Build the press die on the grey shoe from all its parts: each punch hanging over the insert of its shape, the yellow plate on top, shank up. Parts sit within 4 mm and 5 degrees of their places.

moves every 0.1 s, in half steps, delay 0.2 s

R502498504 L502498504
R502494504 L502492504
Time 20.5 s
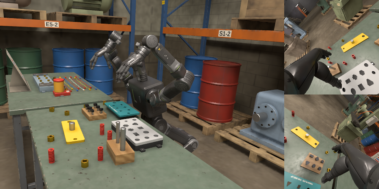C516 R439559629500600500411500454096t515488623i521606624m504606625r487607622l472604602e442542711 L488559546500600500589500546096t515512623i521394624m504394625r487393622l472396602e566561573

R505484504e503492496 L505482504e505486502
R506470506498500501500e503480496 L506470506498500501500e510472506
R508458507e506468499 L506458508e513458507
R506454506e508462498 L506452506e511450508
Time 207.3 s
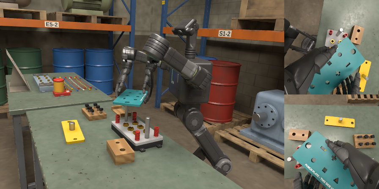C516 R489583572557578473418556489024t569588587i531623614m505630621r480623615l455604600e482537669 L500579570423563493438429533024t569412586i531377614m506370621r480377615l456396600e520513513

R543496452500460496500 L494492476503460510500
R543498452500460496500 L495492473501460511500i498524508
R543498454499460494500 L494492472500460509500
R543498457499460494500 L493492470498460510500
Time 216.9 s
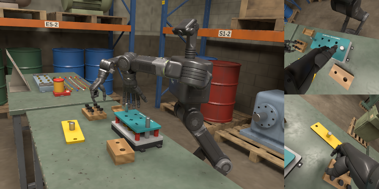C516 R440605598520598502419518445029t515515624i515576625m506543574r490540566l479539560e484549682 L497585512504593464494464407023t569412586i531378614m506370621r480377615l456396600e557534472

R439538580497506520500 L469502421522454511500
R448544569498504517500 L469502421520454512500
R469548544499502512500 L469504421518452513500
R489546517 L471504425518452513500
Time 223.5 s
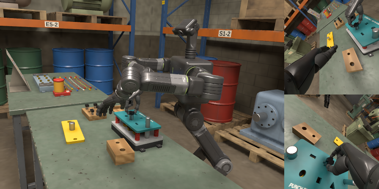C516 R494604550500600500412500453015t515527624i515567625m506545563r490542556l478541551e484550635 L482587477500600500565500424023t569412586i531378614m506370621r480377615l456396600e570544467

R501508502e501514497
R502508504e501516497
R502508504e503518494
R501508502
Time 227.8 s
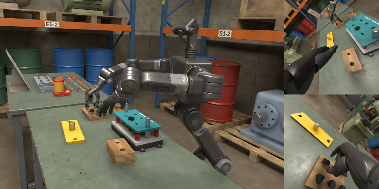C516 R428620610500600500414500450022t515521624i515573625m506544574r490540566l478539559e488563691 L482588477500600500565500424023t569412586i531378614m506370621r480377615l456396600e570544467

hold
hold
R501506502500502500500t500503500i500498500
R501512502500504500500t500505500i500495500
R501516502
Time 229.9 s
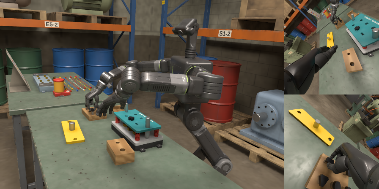C516 R427622609500600500413500451004t515533624i516559625m507544569r490540561l479539555e488563690 L482588477500600500565500424023t569412586i531378614m506370621r480377615l456396600e570544467

R511404494t502514496m500500497r500501497l500500498
R522408481
R533420469m500500497l500501499
R550440453r499501499
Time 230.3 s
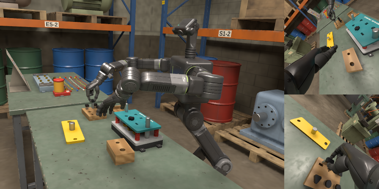C516 R429603608500600500413500451004t515533624i516559625m507544566r491541558l479540552e487555690 L482588477500600500565500424023t569412586i531378614m506370621r480377615l456396600e570544467

R565462440
R580480425
R586492420m500501499r500501499l500501499
R589498416500498500500
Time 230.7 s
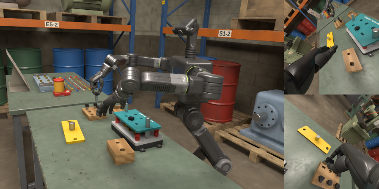C516 R438593599500600500413500451004t515533624i516559625m507544563r490542557l479541552e485551686 L482588477500600500565500424023t569412586i531378614m506370621r480377615l456396600e570544467

R592498414
R594496413
R592496414
R592498414499498498500
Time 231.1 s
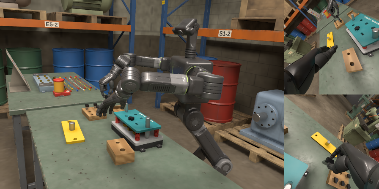C516 R457593581500600500413500450004t515533624i516559625m507545563r490542556l478542551e482549673 L482588477500600500565500424023t569412586i531378614m506370621r480377615l456396600e570544467

R592498414
R591498415
R591496415
R590496418
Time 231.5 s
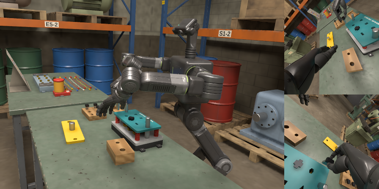C516 R476593562500600500414500450004t515533624i516559625m507545563r490542556l478542551e481547653 L482588477500600500565500424023t569412586i531378614m506370621r480377615l456396600e570544467

R586498422
R572504436500498500500
R551512455
R528528476
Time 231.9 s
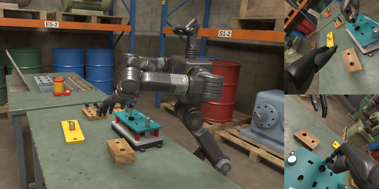C516 R494593543500600500414500450004t515533624i516559625m507545563r490542556l478542551e485545630 L482588477500600500565500424023t569412586i531378614m506370621r480377615l456396600e570544467

R512540493
R505528502
R504508503
hold
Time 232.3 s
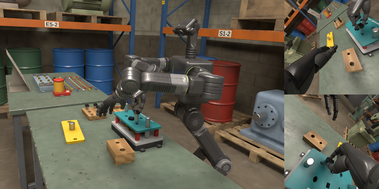C516 R502599537500600500414500449004t515533624i516559625m507545563r490542556l478542551e489548622 L482588477500600500565500424023t569412586i531378614m506370621r480377615l456396600e570544467

R501498502
hold
R502500504500502500500
R502502504
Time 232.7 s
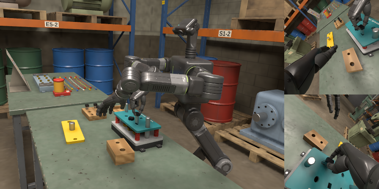C516 R502600537500600500414500449004t515533624i516559625m507545563r490542556l478542551e489549622 L482588477500600500565500424023t569412586i531378614m506370621r480377615l456396600e570544467

R502506504
R502508504
R502508504e501514497
R501508502
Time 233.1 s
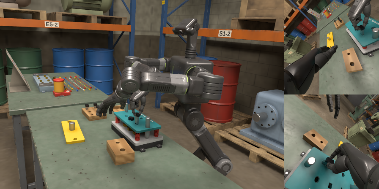C516 R502601537500600500413500450004t515533624i516559625m507545563r490542556l478542551e489549622 L482588477500600500565500424023t569412586i531378614m506370621r480377615l456396600e570544467

R501508502
R501510502
R502510504
R502508504
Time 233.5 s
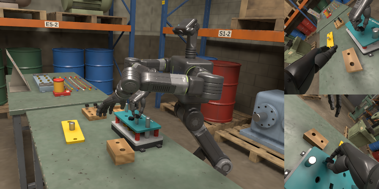C516 R502604537500600500413500450004t515533624i516559625m507545563r490542556l478542551e489552622 L482588477500600500565500424023t569412586i531378614m506370621r480377615l456396600e570544467

R501508502
R501508502
R503508501
R504508503e503516494
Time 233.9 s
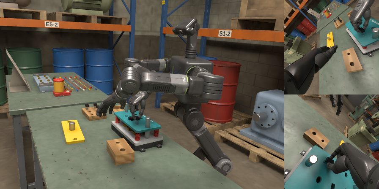C516 R502606537500600500413500450004t515533624i516559625m507545563r490542556l478542551e489553622 L482588477500600500565500424023t569412586i531378614m506370621r480377615l456396600e570544467

R502510504e503520494
R502510504e503518496
R501508502e503514496
R501508502e503514496
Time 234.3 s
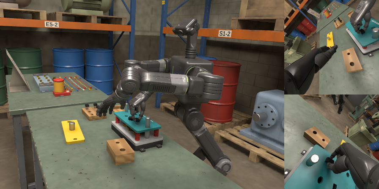C516 R502609537500600500413501450004t515533624i516559625m507545563r490542556l478542551e489555621 L482588477500600500565500424023t569412586i531378614m506370621r480377615l456396600e570544467

R501510502e503514496
R501508502e503514496
R502506504e503512496
hold
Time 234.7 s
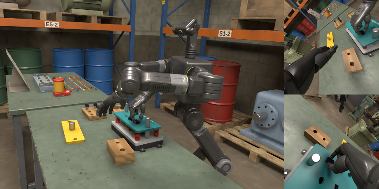C516 R502612536500600500414500450004t515533624i516559625m507545563r490542556l478542551e489559622 L482588477500600500565500424023t569412586i531378614m506370621r480377615l456396600e570544467

hold
hold
Rt500508498i501492498
R501500502t500501500i500499500
R501498502t500499500i500501500
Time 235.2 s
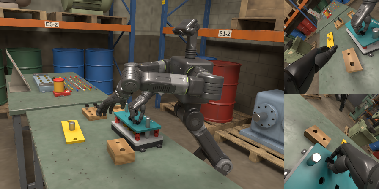C516 R502612536500600500413500450005t515533624i516559625m507545563r490542556l478542551e489560622 L482588477500600500565500424023t569412586i531378614m506370621r480377615l456396600e570544467

R501494502t500499500i500502500
R500468504t501499500i500503500
R499436507t500498500
R490418519t500493500i499508500m500500502r500498502l500498502
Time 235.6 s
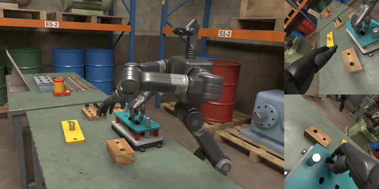C516 R502611536500600500413500450008t515530625i516561625m507545562r490542556l478542551e489560622 L482588477500600500565500424023t569412586i531378614m506370621r480377615l456396600e570544467

R477416537t500489500i500512500m500498507r500498506l500498505e485432535
R455432565m500499505l500499504e476440565
R440456587i500506500m499499508l501500503
R431480600500500500500m499500506r500500502
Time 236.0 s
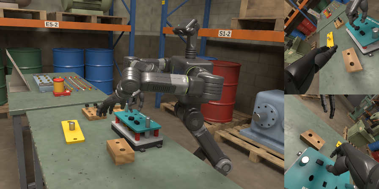C516 R496594544500600500413500450022t515521625i515573625m507544568r490540561l478540555e485546630 L482587477500600500565500424023t569412586i531378614m506370621r480377615l456396600e570544467

R429492604r500500502l500500502
R427498605m500500502r500500502
R428498602r500500502l500500502
R429498601r500500502
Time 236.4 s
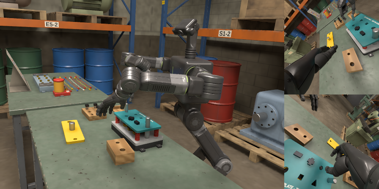C516 R481591565500600500414500450025t515519625i515575626m506543573r490540564l478540557e480546655 L482588477500600500565500424023t569412586i531378614m506370621r480377615l456396600e570544467

R428498602r500500502l500500502
R427498605l500500501
R427498605
R427498605l501499501
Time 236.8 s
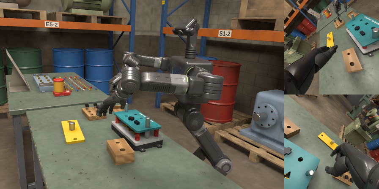C516 R467591584500600500414500450025t515519625i515575625m506543574r490540566l478540559e482547673 L482588477500600500565500424023t569412586i531378614m506370621r480377615l456396600e570544467

R427498605
R430498603
R429498604
R428502602
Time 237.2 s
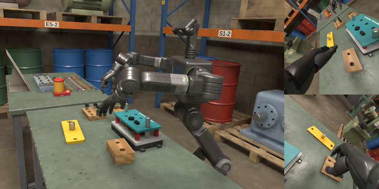C516 R450591608500600500414500450025t515519625i515575625m506543574r490540566l479539560e491550698 L482588477500600500565500424023t569412586i531378614m506370621r480377615l456396600e570544467

R428512602
R435530594
R443546585
R457560564
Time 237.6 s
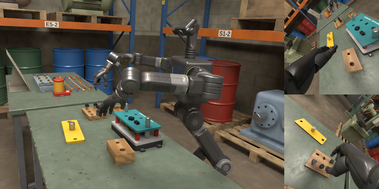C516 R435594629500600500414500450025t515519625i515575625m506543574r490540566l479539560e497553708 L482588477500600500565500424023t569412586i531378614m506370621r480377615l456396600e570544467

R472570545
R482580530
R490580519
R496572509
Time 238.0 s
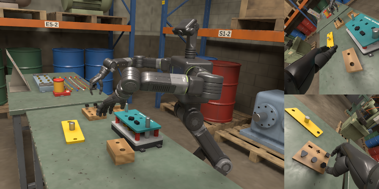C516 R428607639500600500414500450025t515519625i515575625m506543574r490540566l479539560e500557711 L482588477500600500565500424023t569412586i531378614m506370621r480377615l456396600e570544467

R499558503
R501534502
hold
hold
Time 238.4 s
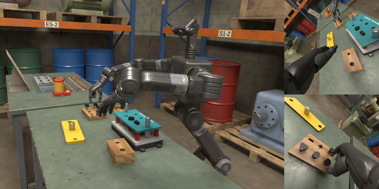C516 R426622640500600500413500450025t515519625i515575625m506543574r490540566l479539560e500564710 L482588477500600500565500424023t569412586i531378614m506370621r480377615l456396600e570544467

hold
hold
R501504502t500504500i500497500
R503510501500502500500t500506500i500495500
R504514503i500495500
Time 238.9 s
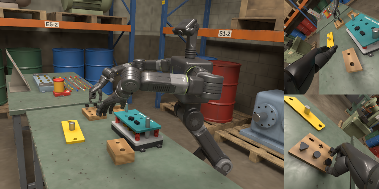C516 R426622640500600500413500450025t515519625i515575625m506543574r490540566l479539560e500564711 L482588477500600500565500424023t569412586i531378614m506370621r480377615l456396600e570544467

R504512503t500505500i500495500
Rt500505500i500495500
Rt500505500i500495500
R501498502t500505500i500494500
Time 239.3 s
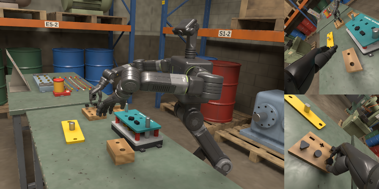C516 R427625641500600500413500451014t516526625i515568626m506543574r490540566l479539560e500565710 L482588477500600500565500424023t569412586i531378614m506370621r480377615l456396600e570544467

Rt499505500i500494500
Rt500505498i500495498l500500499
Rt500510497i501490497m500500497r500500497l500500498
Rt501515495i502486495l501500497
R501496502m500500497r500500497
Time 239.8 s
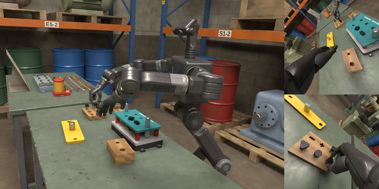C516 R427625641500600500413500451010t515529624i515565625m506544573r490540565l479539559e500565710 L482588477500600500565500424023t569412586i531378614m506370621r480377615l456396600e570544467

R503488501t501515496i502485496m500500497r500500497l501501497
R503474501m500500497r500500497
R503450501m500500497r500500497l500500498
R503428501m500500497r500500497l500500498
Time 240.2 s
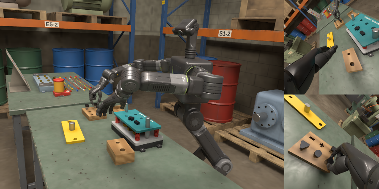C516 R427624640500600500413500451009t515530624i515564625m506544570r490540562l479539556e500565710 L482588477500600500565500424023t569412586i531378614m506370621r480377615l456396600e570544467

R504414498e496460502
R507408492m500500497r500501497l500501498
R516412483
R527420470
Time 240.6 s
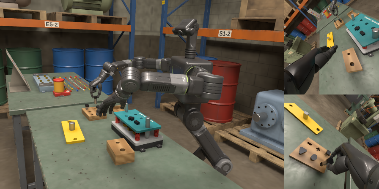C516 R427607640500600500413500451009t515530624i515564626m506544566r490540558l479540553e500557711 L482588477500600500565500424023t569412586i531378614m506370621r480377615l456396600e570544467

R540436451m500501498r499501499l500501499
R550456437
R563476423
R571488412r500501499l500501499
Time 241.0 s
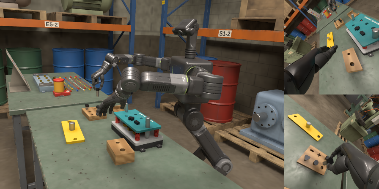C516 R435594630500600500413500451010t515530624i515564626m506545563r490542557l478541552e498552709 L482588477500600500565500424023t569412586i531378614m506370621r480377615l456396600e570544467

R574496408
R575500408500498500500
R577498407
R577498407
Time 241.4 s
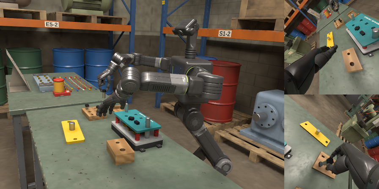C516 R448592613500600500413500451010t515530624i515564626m506545563r490542556l478542551e493551702 L482588477500600500565500424023t569412586i531378614m506370621r480377615l456396600e570544467

R575498408
R575498408
R575496408
R575496408
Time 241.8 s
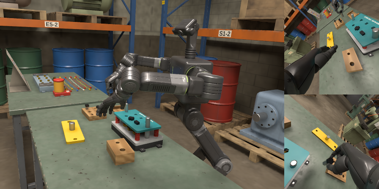C516 R465593590500600500413500450010t515530624i515564626m506545563r490542556l478542551e484550682 L482588477500600500565500424023t569412586i531378614m506370621r480377615l456396600e570544467

R574498408
R570500415
R556504431
R542512451
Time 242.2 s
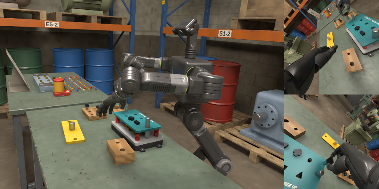C516 R480593570500600500413500450010t515530624i515564626m506545563r490542556l478542551e480548660 L482588477500600500565500424023t569412586i531378614m506370621r480377615l456396600e570544467

R523530476
R511540494
R503528501
hold
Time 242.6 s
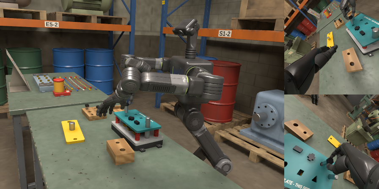C516 R486598563500600501413500450010t515530624i515564626m506545563r490542556l478542551e480549651 L482588477500600500565500424023t569412586i531378614m506370621r480377615l456396600e570544467

hold
R504496503500498500500
hold
hold
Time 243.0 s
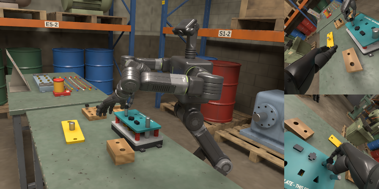C516 R486600563500600500414500450010t515530624i515564626m506545563r490542556l478542551e480552651 L482588477500600500565500424023t569412586i531378614m506370621r480377615l456396600e570544467

hold
R502500504
R504504503498498501500
R504506503
R504508503500498500500
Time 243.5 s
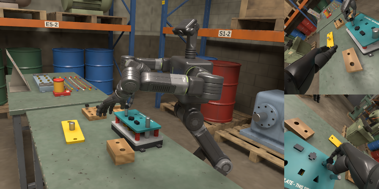C516 R486601563500600500414500449010t515530624i515564626m506545563r490542556l478542551e480552651 L482588477500600500565500424023t569412586i531378614m506370621r480377615l456396600e570544467

R502508504
R502508504
R502508504
R502510504
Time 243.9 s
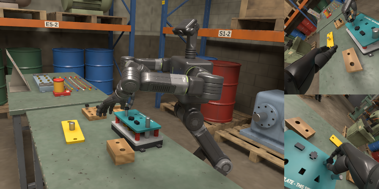C516 R486603563500600500415500448010t515530624i515564626m506545563r490542556l478542551e480553652 L482588477500600500565500424023t569412586i531378614m506370621r480377615l456396600e570544467

R502510504
R501508502
R501508502
R504510503
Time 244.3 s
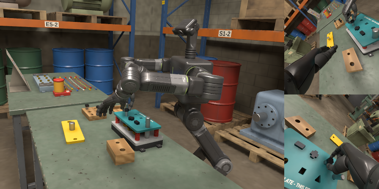C516 R486605563500600500415500448010t515530624i515564626m506545563r490542556l478542551e480555652 L482588477500600500565500424023t569412586i531378614m506370621r480377615l456396600e570544467

R504510503
R501508502
R501508502
R502508504
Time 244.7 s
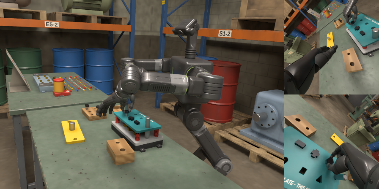C516 R486608563500600500415500448010t515530624i515565626m506545563r490542556l478542551e480556652 L482588477500600500565500424023t569412586i531378614m506370621r480377615l456396600e570544467

R502508504
R502508504
R501510502
R501510502
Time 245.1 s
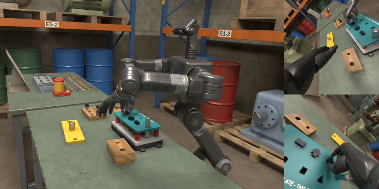C516 R486610563500600500415500448010t515530624i515565626m506545563r490542556l478542551e480557652 L482588477500600500565500424023t569412586i531378614m506370621r480377615l456396600e570544467

hold
R504500503
hold
hold
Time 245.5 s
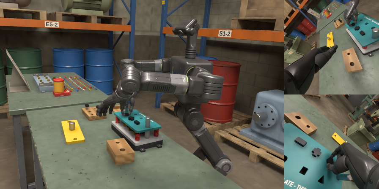C516 R486612563500600500414500448010t515530624i515564626m506545563r490542556l478542551e481558652 L482588477500600500565500424023t569412586i531378614m506370621r480377615l456396600e570544467

Rt501509497i502490497
R501498502t500502500i500498500
Rt500499500i500501500
R501492502t500499500i500502500
R502468504t500499500i500502500
R499438507500502500500t500498500i500502500
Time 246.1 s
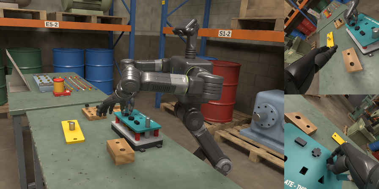C516 R486612563500600500415500448012t515528625i515565626m506545563r490542556l478542551e481558652 L482588477500600500565500424023t569412586i531378614m506370621r480377615l456396600e570544467

R489420517500508500500t500494500i500506500m500500502r500499502l500499501
R476418531500518500500t500491500i500509500m500499507r500497503l501498505
R455434556500530500500m500498508r500499506l500499503
R437454577500542500500m500499507r500499504l501498505
